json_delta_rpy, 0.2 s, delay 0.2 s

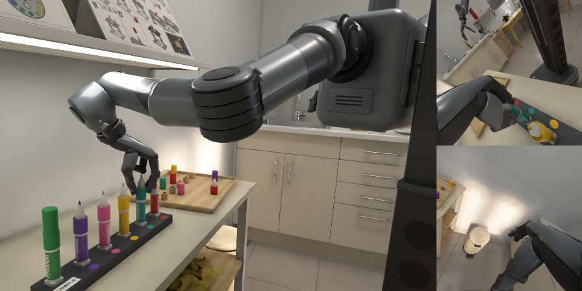R 380 -424 282, 0 -1 -100, 100 -1 0, 96, tips 17 -13 122, 29 106 123, 6 107 125, -18 107 121. L 395 438 117, 0 0 -100, 12 99 0, 17, tips 17 -31 123, 25 -64 125, 6 -64 124, -14 -43 56. Base. Camera -230 814 358, 69 -70 -18, -71 -71 4

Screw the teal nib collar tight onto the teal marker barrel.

{"left": {"position": {"x": 0.1, "y": 0.1, "z": 1.2}, "rotation": {"roll": 0.0, "pitch": 0.0, "yaw": 3.5}, "grip": 0.19, "thumb": {"thumb_x": -0.5, "thumb_y": 8.2, "thumb_z": 1.7}, "index": {"index_x": 0.0, "index_y": -4.7, "index_z": 1.0}, "middle": {"middle_x": 0.0, "middle_y": -4.2, "middle_z": 1.1}}}
